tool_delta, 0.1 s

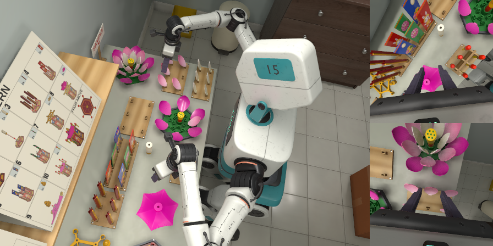R 53 1183 971, -8 100 1, 18 0 98, 61. L 47 1118 392, -24 97 7, 81 16 57, 46. Base. Camera 1265, 11 87 48, 99 -12 0

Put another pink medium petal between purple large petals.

R499499505500500500500 B500500500
